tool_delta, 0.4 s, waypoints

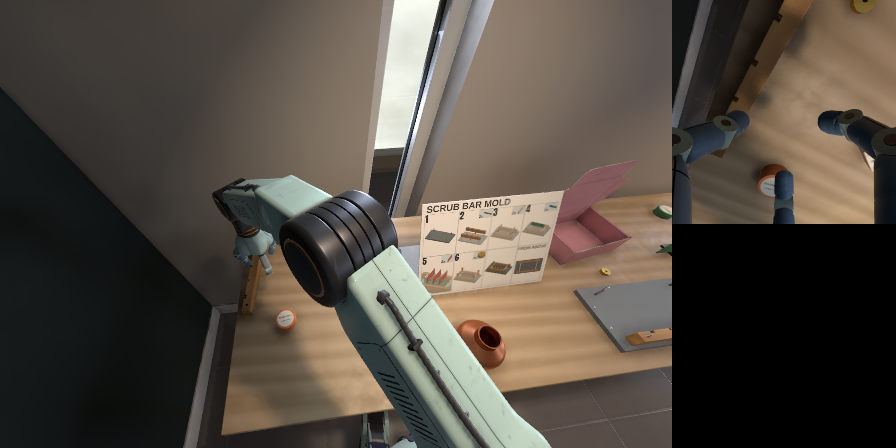R -215 629 386, 0 100 0, 100 0 8, 65, tips 0 -41 147, 35 20 146, -35 20 147. Base. Head 8 50. Camera 746, 0 77 64, 100 0 0

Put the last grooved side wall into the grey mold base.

R500500500500500500500t500500500i500500500m500500500 B506526500
